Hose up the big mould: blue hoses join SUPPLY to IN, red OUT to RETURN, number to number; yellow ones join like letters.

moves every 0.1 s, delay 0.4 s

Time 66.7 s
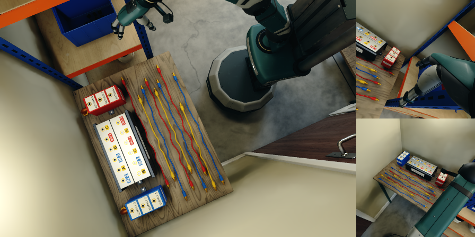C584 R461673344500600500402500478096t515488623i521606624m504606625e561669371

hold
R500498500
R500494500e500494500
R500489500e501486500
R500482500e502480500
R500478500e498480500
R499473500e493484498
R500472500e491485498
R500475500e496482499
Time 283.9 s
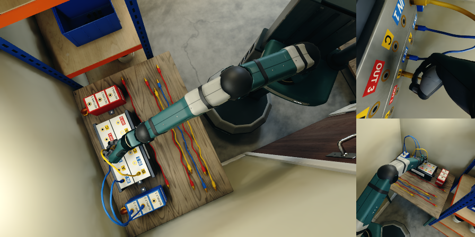C584 R420728244422558522469494405000t517537606i519553607m507545563e537655294

R500513502t502513492i502490492m500499505
R500507502t500497499i499507499m499500508
R500502502t500491501i498512500m499499510
R500499501t500489503i498513501
Rt501489503i498512501m500500502
R502494500t500496500i498509501m500500503
R506489498t500500499
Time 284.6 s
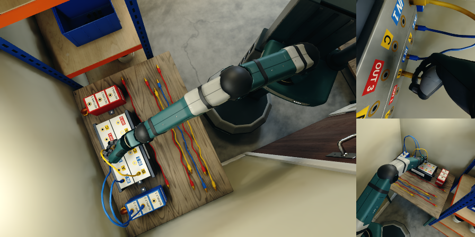C584 R420728244423559523468495405000t517537605i520555607m507544567e538654294

R515482499500499501500t500502499i499505501
R527478503i499503500
R539479510500499500500i500501500m500500499
R546484517i500499500
R549488522i500497500
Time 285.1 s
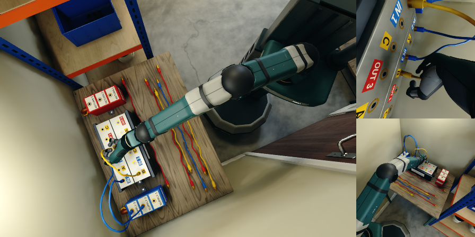C584 R422726244423559523469496405014t517527607i517569608m506543575e539652294

R550490524i501496500
R549490526i501496500
R548491529
R540496536500503498500
R528502544499506496500
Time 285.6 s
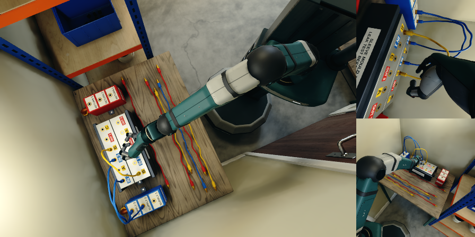C584 R444718251422559521471496404013t518528606i517569608m506543574e551632299

R513506550498510495500
R500509554498512494500
R492509556498513494500
R489506557497514494500
R489505557497514494500
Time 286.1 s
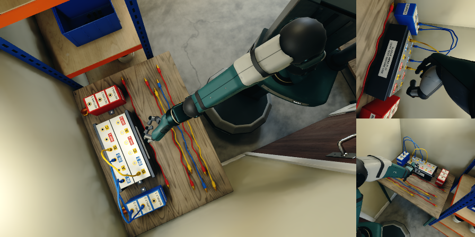C584 R464716269425561525465496406011t518528606i518566608m506543574e566618308

R490507556497514494500
R490515554497514494500
R490523552497513495500
R492532546497512496500
R493540539497510497500
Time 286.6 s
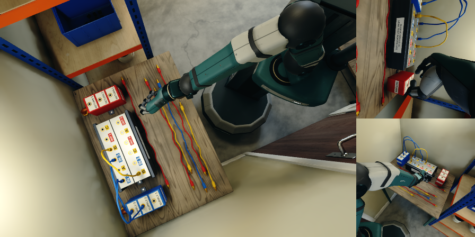C584 R461720298440570538444496417011t518528606i518566608m506543574e565616316

R495542529498507498500
R496540519499504499500
R499534510500502500500
R500526504500501500500
R500516501
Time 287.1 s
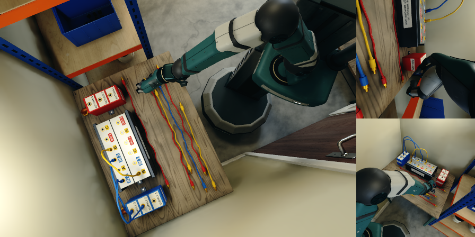C584 R457736321454577545427497431011t518528606i518566608m506543574e555622323

hold
hold
hold
hold
R500507500499501500500
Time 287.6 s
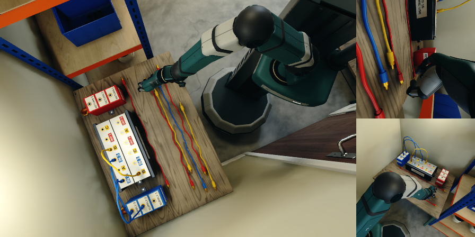C584 R457749325456578546425497433011t518528606i518566608m506543574e545632325

R500514501498502500500
R500519501
R500520500498501500500
R500518499499501500500
R500515499
R500512499
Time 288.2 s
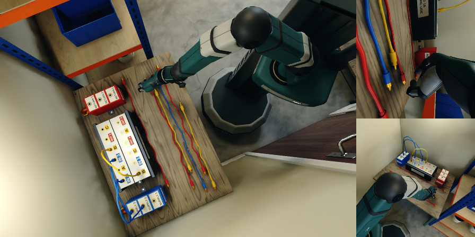C584 R457752325457578545425496434011t518528606i518566608m506543574e543633325

R500508500500500500500
hold
hold
hold
Rt501502501i500495500
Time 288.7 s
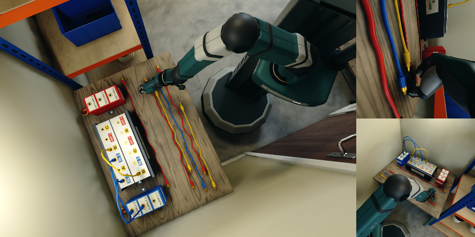C584 R457761325457579544424495435011t518528606i518566608m506543574e538640324

hold
Rt501503501i500495500
Rt501503500i501495500
Rt501503500i501495500
Rt501503500i501495500
Rt501502499i501496498
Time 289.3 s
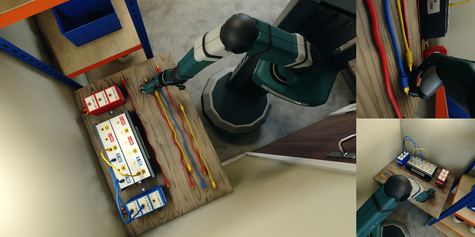C584 R457761325458579544424495435007t517530606i518562608m506543574e538640324

Rt502513493i503487492m500500498
Rt503522486i504479484m500500497
Rt504524484i503478484m500500497
Rt505524484i499478485m500500497
Rt506525483i502477483m500500497
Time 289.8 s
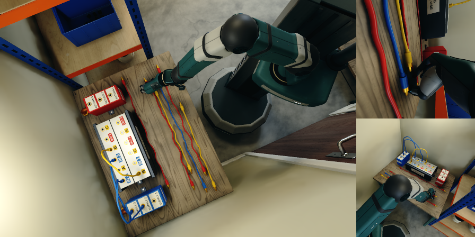C584 R457761325457579544424495435003t517533606i519558608m506543574e538640324

Ri505477483m500500497
Rt505524484i505477482m500500497
hold
Rm500500497
R500498501
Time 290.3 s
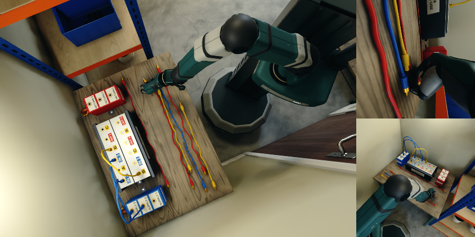C584 R457761325457579544424495435000t517535605i519557608m506543570e538640324

R500492501m500500497
R499481500499501500500t504522485i505477483m500501498
R499467499497502501500t503519489i504480487m500501497
R498463498494505501500t503515492i503484490
R497470496489508502500t503511494i503487492m500501498
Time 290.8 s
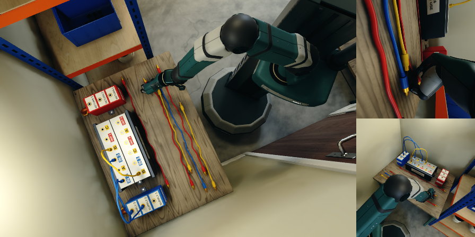C584 R457761325458579544424495435000t517536605i519557607m506543565e538640324

R497480495486510502500t503510495i502488493
R496485495484511503500
R496486495484511503500
R497486494484510503500
R497486494484510503500
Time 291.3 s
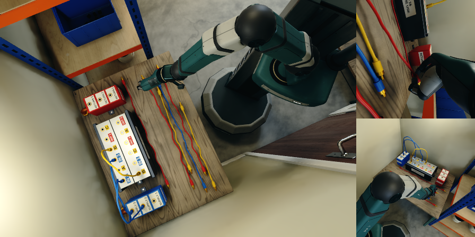C584 R456746323459583538419486443001t518535606i518557608m506545562e546631325

R497486494484510503500
R497486495484510503500
R497487495484509503500
R496487495483509503500
R497487494483509502500
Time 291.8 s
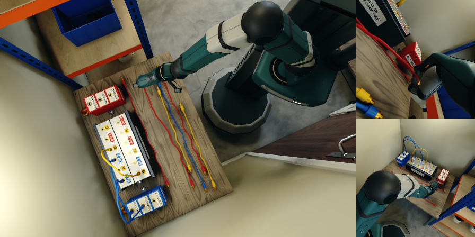C584 R454739320461590520411469466002t518534606i519557608m506545561e549627325

R497487494483509502500
R497487495483509503500
R497488495483508503500
R497490495483508503500
R497491494483508503500
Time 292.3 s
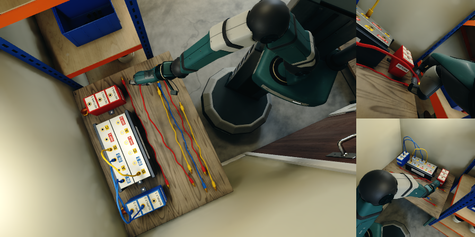C584 R452733316459591502409459490002t518534606i519557608m506545561e551625325

R498492495483508503500
R498494495482507502500
R497495494482507502500
R497497494482507503500
R497497495482506503500t500511494m500500501
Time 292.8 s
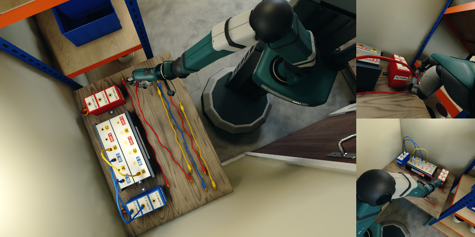C584 R450727312452585478412456520002t518534606i519557608m506545561e553624324

R497497495482506502500
R497497494482506502500
R498497494482506503500
R498498494482505503500
R497498494482505502500
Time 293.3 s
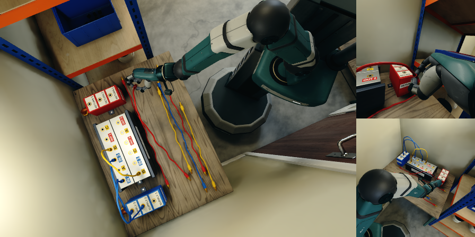C584 R449724309445573459418463544002t518534606i519557608m506545562e551625324

R497498494481505502500
R497497494481504502500
R498497494482504502500
R495498493482504502500
R489499492481503502500
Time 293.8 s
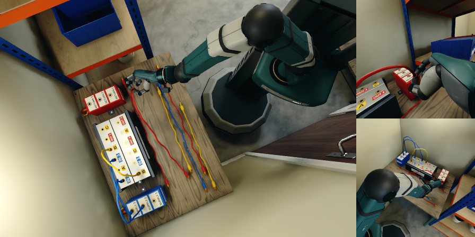C584 R447722305438554443425478562001t517534606i519557608m506545562e549627323

R477500491484503501500
R462502491490501500500
R450503491495500500500t502512493i502487492
R445503491t503515492i503485490
R445503492t503517490i503482488
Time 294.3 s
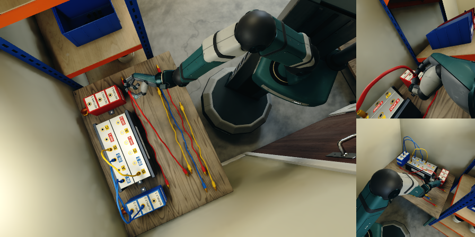C584 R443720301432531434430498571001t517535606i519557608m506545562e546631321

R445503493t504519488i502480486
R448504494t505522486i504478484
R455506495t505524484i505477481
R465508497i506477482
R475509498501500500500
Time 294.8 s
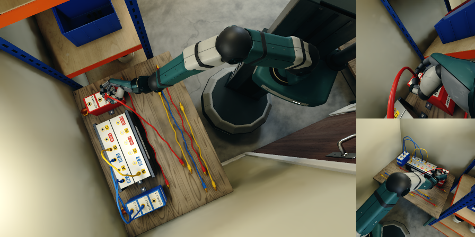C584 R417721295432526432430504571001t516535605i519557608m506545562e535645319

R484508500t505523485
R493504501t505522486i505478483
Rt504519489i504480486m500500499
Rt504515492i504484489m500501498
Rt503511495i502487492
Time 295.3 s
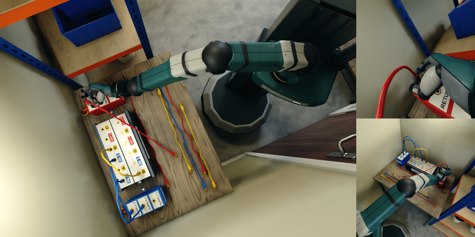C584 R397725292432527431429503571001t516536605i518557608m506545562e527663317

Rt503509495i502488493
Rt503510495m500499501
hold
hold
hold
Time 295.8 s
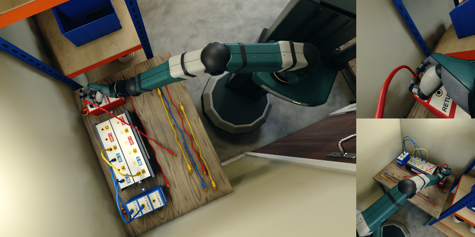C584 R396726292432527431430503571001t517535605i519557608m506546561e526666317

hold
R500502500502500496500
R500504500505499492500
R501504500506499490500
R501503500506499490500
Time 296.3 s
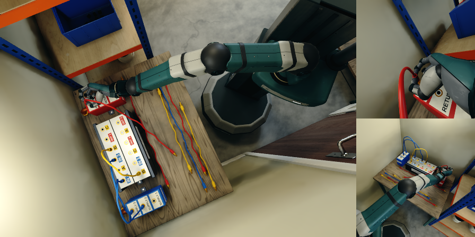C584 R396726292432527432430503571001t517535606i522557608m506545562e526666317

R500502500505499491500
R500503500504499492500
R500504500t504510495i499488492m500500501
R500504500
R498504500
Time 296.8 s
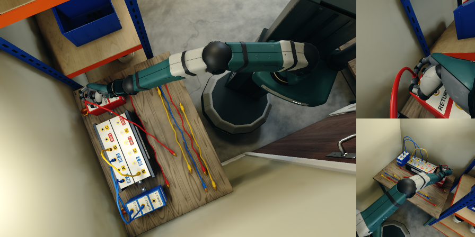C584 R397728292438541433429507570001t517535606i522557608m506545562e527664317

R497503500t504512494i500487491
R495503499t504515492i501484489
R495504499t504517490i502482487
R496504499t504520488i503481486
R497504499t503522486i504479484
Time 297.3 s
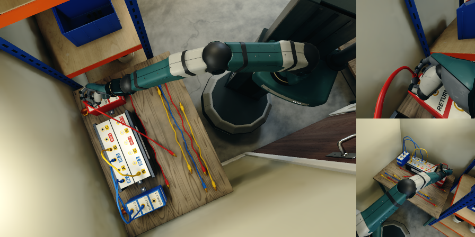C584 R396730292441546434429509570001t518535606i521557608m506545563e526664317

R500504499t503524485i505477483
R503504500
R504506500
R504508500500500499500i505477482
hold
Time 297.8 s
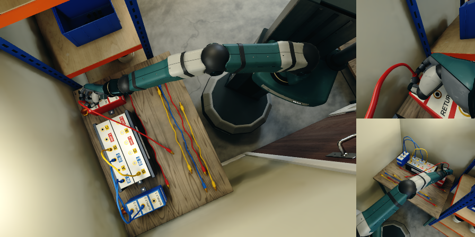C584 R394730292441546434429509570001t520535605i519557607m506545563e526668317

hold
hold
hold
hold
R502505499
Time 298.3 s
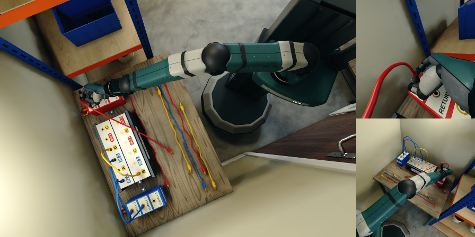C584 R395730292441546434429509570001t520536605i519557607m506545563e526666317

R502502499
R502498500
R501495500
R500494500t502521487i505478483
Rt502518490i504481486m500500499
Rt501514493i503484489m500501498
Rt501510496i503487492
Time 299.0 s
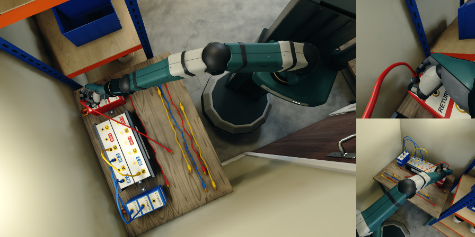C584 R396729292442547434429509570001t519535605i519557607m506545563e526665317

R500500500500500501500t501509496i502488493
R501501500500500504500m500500501
R502502500500499508500
R502503500501499510500
R502503499501499511500
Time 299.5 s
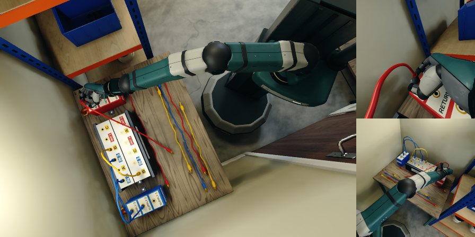C584 R396728292441547434429509570002t519534606i518557608m506546561e527664317

R502502499500500510500
R502502500500500508500
R501503500
R500504500500500502500
R498503499
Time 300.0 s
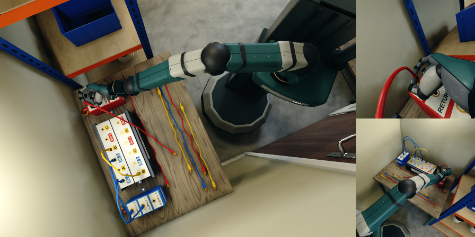C584 R396729292436538434427498569002t518534606i523556608m506546562e526666317

R496503499t503512494i499487491m500499501
R494503499t503515492i499485489
R494504499t503517490i501482487
R496506499t504520489i504481486
R497506499t503522487i504479484
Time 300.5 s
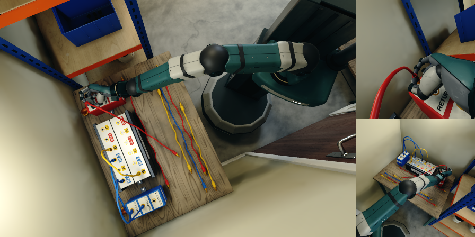C584 R396730292434534433428493569002t518534606i523556608m506546562e525668317

R500506499t503524485i505477482
R502507500
R503508500
R504510500t502523486
hold
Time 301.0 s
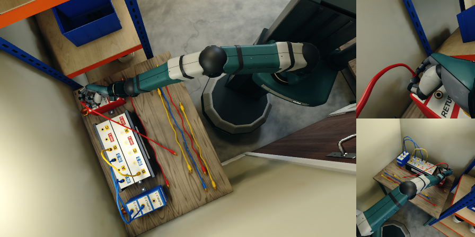C584 R394730292434534433428493569001t520535605i519557607m506545563e525671317

hold
hold
hold
R501507499
R501504499
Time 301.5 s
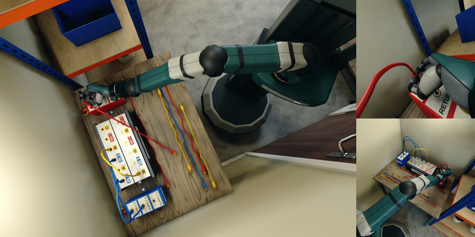C584 R395730292433533433428492569000t519536605i519557607m506545563e525670317

R501500499
R501497500
R500496500
Rt503519489i505479484m500500499
Rt503516492i504482487m500501498
Rt502512495i503485491
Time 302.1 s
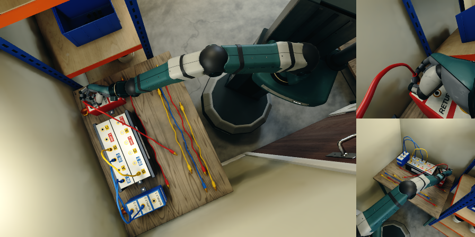C584 R395730292434534433428493569000t519536605i519557607m506545563e525669317

Rt501509497i502488493
hold
Rt501510495i501488492m500499501
hold
hold
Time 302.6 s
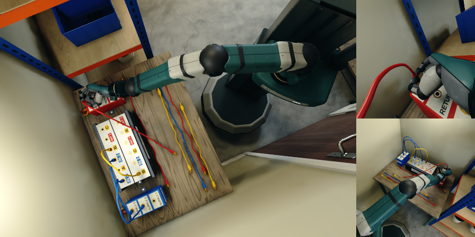C584 R395729292434534433428493569001t519535606i519557607m506546561e525669317

R500499500498501494500
R500499500496501489500
R501498500495502485500t503513493m500500501
R501499500495503483500
R501498500495503483500t502514493i503487492
